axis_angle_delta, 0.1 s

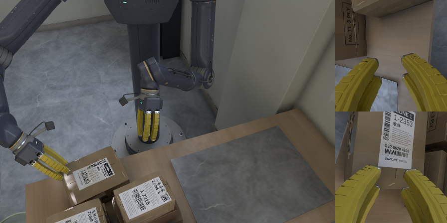R 663 -278 125, 20 62 -76, 79 35 50, 31. L 540 -2 123, 59 -11 -80, -78 -35 -53, 31. Camera 1136 16 957, -65 6 -76, 7 100 2

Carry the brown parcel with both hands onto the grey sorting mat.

right position: 0.6 -1.2 0.0; gripper: 3.0
left position: 0.6 -1.2 0.0; gripper: 3.0
